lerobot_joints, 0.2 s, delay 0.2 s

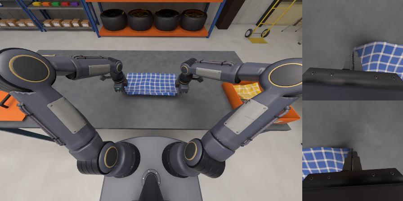R joints 21 32 37 103 -43 63 -52, 453 -193 888, 0 0 -100, -100 2 0, 2. L joints 0 29 10 101 -30 57 -65, 461 190 889, 0 0 -100, 100 -2 0, 3. Torso joints 452. Base. Head 0 58. Camera 42 0 1451, 53 0 -85, 0 -100 0
{"right_j1.pos": 20.9, "right_j2.pos": 31.5, "right_j3.pos": 36.6, "right_j4.pos": 103.1, "right_j5.pos": -43.4, "right_j6.pos": 63.2, "right_j7.pos": -52.3, "right_grip.pos": 2, "left_j1.pos": 0.4, "left_j2.pos": 28.7, "left_j3.pos": 9.7, "left_j4.pos": 100.9, "left_j5.pos": -29.6, "left_j6.pos": 57.4, "left_j7.pos": -65.0, "left_grip.pos": 2, "t1.pos": 452.0, "forward.pos": 0.0, "left.pos": 0.0, "turn_left.pos": 0.0, "pan.pos": -0.1, "tilt.pos": 58.0}

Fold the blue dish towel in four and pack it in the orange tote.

{"right_j1.pos": 25.3, "right_j2.pos": 22.3, "right_j3.pos": 40.1, "right_j4.pos": 116.8, "right_j5.pos": -40.4, "right_j6.pos": 58.6, "right_j7.pos": -50.5, "right_grip.pos": 0, "left_j1.pos": 0.0, "left_j2.pos": 19.1, "left_j3.pos": 10.2, "left_j4.pos": 115.8, "left_j5.pos": -29.4, "left_j6.pos": 53.1, "left_j7.pos": -61.7, "left_grip.pos": 0, "t1.pos": 452.5, "forward.pos": 0.0, "left.pos": 0.1, "turn_left.pos": 0.0, "pan.pos": 0.0, "tilt.pos": 57.9}
